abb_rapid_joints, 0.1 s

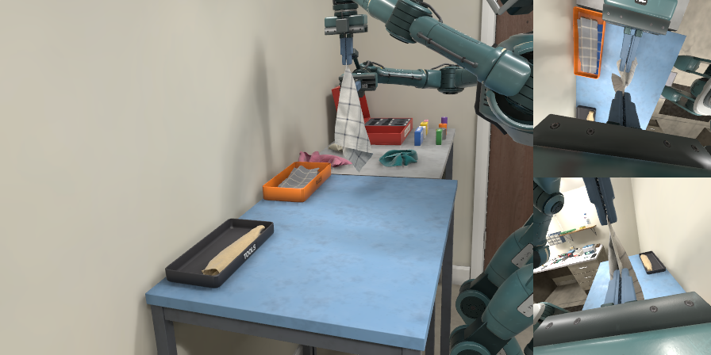R joints 73 49 -66 87 -26 58 -74, 510 -89 312, -2 99 -12, 100 2 0, 2. L joints 119 -12 -90 33 111 -111 -42, 509 -50 400, 0 0 -100, -100 1 0, 2. Torso joints 373. Base. Camera 125 1398 499, 40 -87 -28, -92 -40 -7
T_ROB_R: MoveAbsJ [72.6,48.9,-66.4,87.5,-26.5,57.9,-74.0], vmax, fine, tool0;
T_ROB_R: g_MoveTo 1.9;
T_ROB_L: MoveAbsJ [119.3,-11.6,-89.5,32.9,111.3,-110.6,-42.1], vmax, fine, tool0;
T_ROB_L: g_MoveTo 1.8;
Set_torso [373.4];
Set_base [0.0,0.0,0.0];

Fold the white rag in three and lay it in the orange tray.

T_ROB_R: MoveAbsJ [72.9,48.8,-67.0,87.4,-27.3,57.9,-73.4], vmax, fine, tool0;
T_ROB_R: g_MoveTo 18.9;
T_ROB_L: MoveAbsJ [119.3,-11.6,-89.5,32.8,111.4,-110.6,-42.1], vmax, fine, tool0;
T_ROB_L: g_MoveTo 0.0;
Set_base [0.0,0.2,0.0];
